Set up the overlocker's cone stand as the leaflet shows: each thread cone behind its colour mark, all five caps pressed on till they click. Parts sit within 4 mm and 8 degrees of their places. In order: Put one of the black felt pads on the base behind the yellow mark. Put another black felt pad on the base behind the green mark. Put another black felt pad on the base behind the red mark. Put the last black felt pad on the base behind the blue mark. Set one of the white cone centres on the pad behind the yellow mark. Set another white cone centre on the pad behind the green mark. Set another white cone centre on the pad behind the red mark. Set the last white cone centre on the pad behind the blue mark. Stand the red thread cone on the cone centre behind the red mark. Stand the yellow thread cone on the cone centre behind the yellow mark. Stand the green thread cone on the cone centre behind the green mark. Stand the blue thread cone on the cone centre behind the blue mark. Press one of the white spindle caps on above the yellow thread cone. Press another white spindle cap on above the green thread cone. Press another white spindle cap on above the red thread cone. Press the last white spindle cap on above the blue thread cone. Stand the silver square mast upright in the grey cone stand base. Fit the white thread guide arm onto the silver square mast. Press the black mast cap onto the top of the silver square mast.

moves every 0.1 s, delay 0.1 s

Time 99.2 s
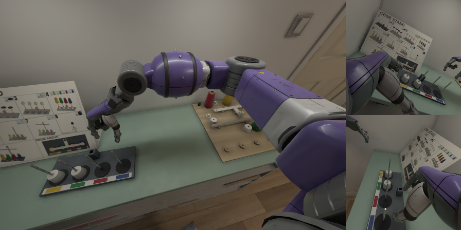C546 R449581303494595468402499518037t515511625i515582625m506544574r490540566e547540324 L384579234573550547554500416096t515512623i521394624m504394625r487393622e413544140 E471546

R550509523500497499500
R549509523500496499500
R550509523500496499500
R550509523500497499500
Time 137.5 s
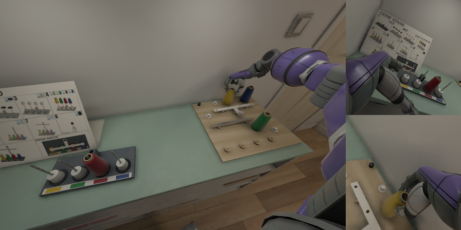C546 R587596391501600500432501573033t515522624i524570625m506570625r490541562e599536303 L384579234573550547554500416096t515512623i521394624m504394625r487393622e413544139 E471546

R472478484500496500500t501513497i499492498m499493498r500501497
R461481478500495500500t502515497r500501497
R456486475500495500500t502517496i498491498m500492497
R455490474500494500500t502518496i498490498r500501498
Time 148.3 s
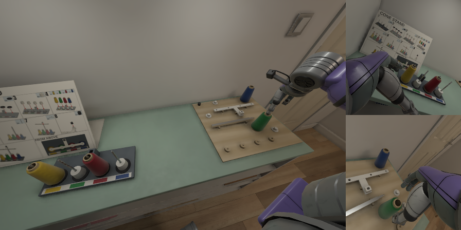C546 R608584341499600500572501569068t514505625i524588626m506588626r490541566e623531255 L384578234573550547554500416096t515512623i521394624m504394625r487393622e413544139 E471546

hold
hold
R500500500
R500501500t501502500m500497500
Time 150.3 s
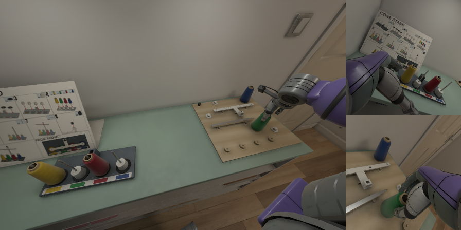C546 R609597341500600500573500568036t515518625i524568626m506570625r490541566e623532257 L384579234573550547554500416096t515512623i521394624m504394625r487393622e413544139 E471546

R500499500t501509499i499498500m500497500r500500499
R500491500t501512498i499497499m500496499r500500497
R497482500501499500500t501510498i499495498
R484478500501495500500t501511498i499492498m500494498r500500497
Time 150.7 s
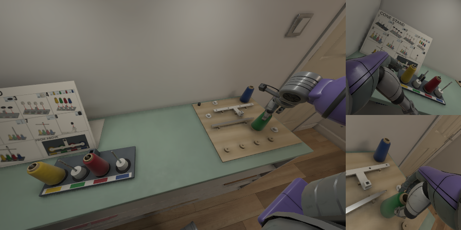C546 R609595341500600500573500568034t515520625i524568626m506569625r490541564e623532257 L384579234573550547554500416096t515512623i521394624m504394625r487393622e413544139 E471546

R469478501500490500500t501513498m500493498r500500497
R456481501500486500500t501515497i499491498m500493498
R449487501500485500500t501517497i499491498m500492498r500500497
R447490500500484500500t502519496i499490497e495502522
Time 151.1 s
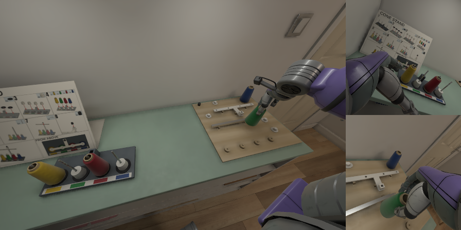C546 R594586341500600501562499579033t515520624i524567626m506569625r490541560e623531258 L384579234573550547554500416096t515512623i521394624m504394625r487393622e413544139 E471546

R446491500499484500500m500492497r500501497e494502526
R445491501500484501500e492501529
R447492501500484501500r500501498
R447492500500484500500
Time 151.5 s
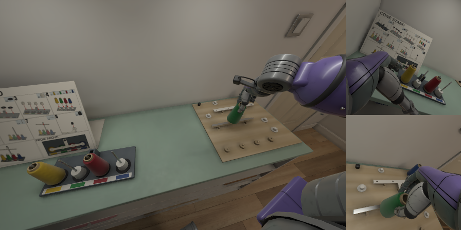C546 R571582341500600501542499591032t515520625i524567625m506568625r490542557e620532269 L384579234573550547554500416096t515512623i521394624m504394625r487393622e413544139 E471546

R446492500500483500500
R447492501499483501500
R446491500499483501500r500501499
R446491498500484500500
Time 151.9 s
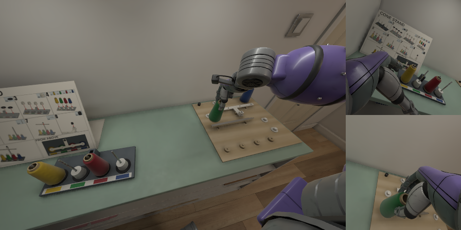C546 R547579342500600500518500598032t515520625i524567625m506568625r490542556e614531284 L384579234573550547554500416096t515512623i521394624m504394625r487393622e413544140 E471546

R446492496500484500500
R447492494500484500500
R449492492500484501500e472492530
R448492491500483501500
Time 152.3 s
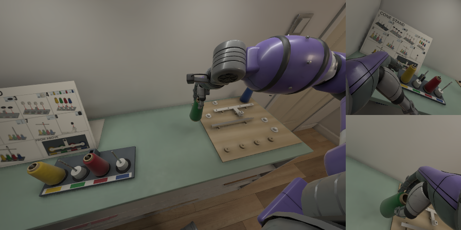C546 R524575340500600500493500600032t515520625i524567625m506568625r490543555e602530300 L384579234573550547554500416096t515512623i521394624m504394625r487393622e413544139 E471546

R448491490500483501500
R449492487500483500500
R448491485500483500500
R449491483500483501500e461491520
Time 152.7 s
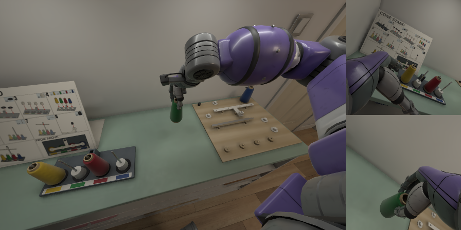C546 R501571335500600500468500595032t515520625i524567625m506568625r490543555e588527312 L384579234573550547554500416096t515512623i521394624m504394625r487393622e413544139 E471546

R450491481500483501500
R451491480500483501500
R452492478500484500500
R453492477500484500500
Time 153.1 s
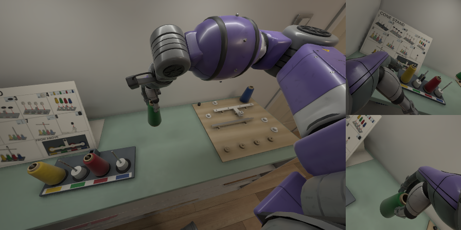C546 R480568327500600500445500584032t515520625i524567625m506568625r490543555e570524320 L384579234573550547554500416096t515512623i521394624m504394625r487393622e413544140 E471546

R453492475500484501500e458493507
R454491473500484501500e458491504
R455491472500484501500e458494502
R455492472500484501500e459496500
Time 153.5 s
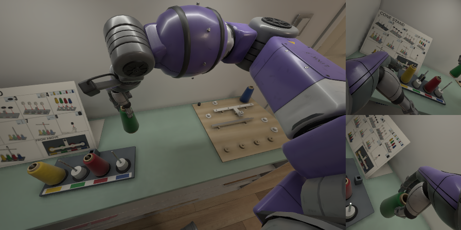C546 R459564316500600500427500568032t515520625i524567625m506568625r490543555e551521324 L384579234573550547554500416096t515512623i521394624m504394625r487393622e413544140 E471546

R455492472500483501500e458496497
R455491472500484500500e457494494
R455492471500484500500e458495492
R455493471500484501500e460497490
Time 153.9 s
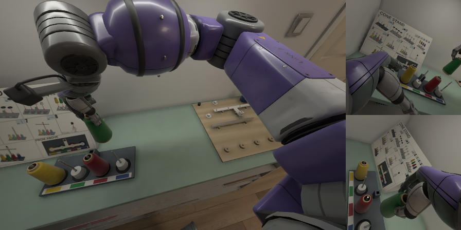C546 R439561303501600500412501548032t515520625i524567625m506568625r490543555e532518323 L384579234573550547554500416096t515512623i521394624m504394625r487393622e413544139 E471546

R455494472500484501500
R455497472500484501500
R457502473500485501500
R467507479500488501500
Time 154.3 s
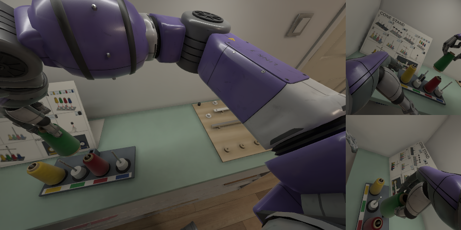C546 R422559293500600500404500529032t515520625i524567625m506568625r490543555e514518317 L384579234573550547554500416096t515512623i521394624m504394625r487393622e413544139 E471546

R480510487500493501500
R492507495500497501500
hold
R500501501
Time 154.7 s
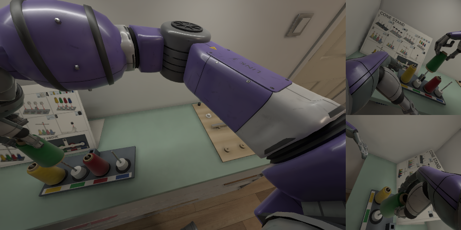C546 R412562286500600500401500517032t515520625i524567625m506568625r490543555e505521313 L384579234573550547554500416096t515512623i521394624m504394625r487393622e413544139 E471546

hold
R500500500
hold
R500504500500500499500
R499513500501500498500e496503498
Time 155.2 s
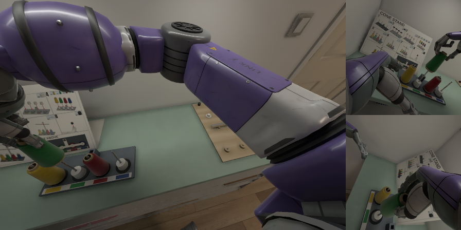C546 R412562286499600500401499517032t515520625i524567625m506568625r490543555e505521313 L384579234573550547554500416096t515512623i521394624m504394625r487393622e413544139 E471546

R498525499501500497500e496507498
R498536499501500497500e495514498
R499543500501500498500e496520499
R499543500e499522500
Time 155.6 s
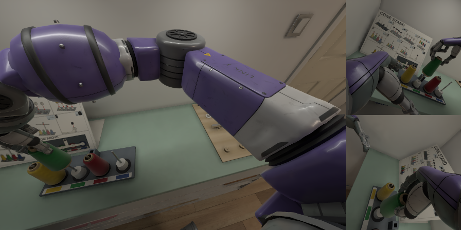C546 R412570286503600501401503517032t515520625i524567625m506568625r490543555e503525312 L384579234573550547554500416096t515512623i521394624m504394625r487393622e413544140 E471546

R500539500
R500532500
R500525500
R500517500
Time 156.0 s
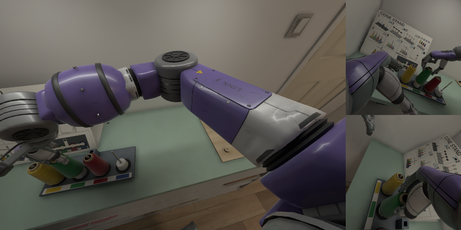C546 R411589286504600502401504517032t515520625i524567625m506568625r490543555e503534312 L384579234573550547554500416096t515512623i521394624m504394625r487393622e413544140 E471546

R500510500
R501505500
hold
hold
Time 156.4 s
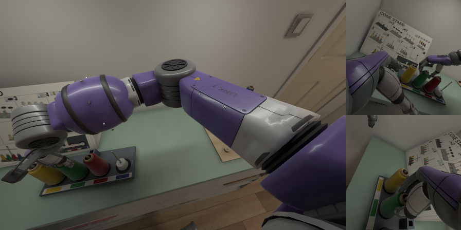C546 R411595286504600502401503517032t515520625i524567625m506568625r490543555e503537312 L384579234573550547554500416096t515512623i521394624m504394625r487393622e413544140 E471546

hold
R500500500500501500500t501510498i499496499m500496498
R500500500500502500500t500501500i500499500m500499500
R500500499500502500500t500499500i500501500m500501500
R500500500500502500500t500499500i500501500m500502500
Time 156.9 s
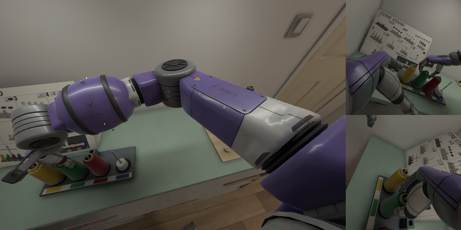C546 R412595286504600502402503518034t515519625i524567625m506569625r490543555e503538312 L384579234573550547554500416096t515512623i521394624m504394625r487393622e413544140 E471546

R500500500500502500500t500498500i500502500m500502500
R500498500500502500500t500498500i500503500m500503500
R500488500t500493500i500512500m500509500r500498504
R500475500m500510500r500499505e499483501
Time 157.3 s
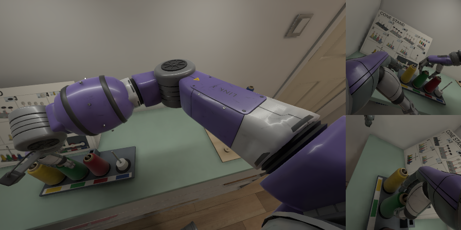C546 R412595286504600502402503521038t515517625i524569626m506571625r490543555e502537312 L384579234573550547554500416096t515512623i521394624m504394625r487393622e413544140 E471546

R503462502500499500500t500497500i499508500r500499505e502475503
R509457505r500499506
R525470513500502500500r500499505
R540485522500506500500r500499504
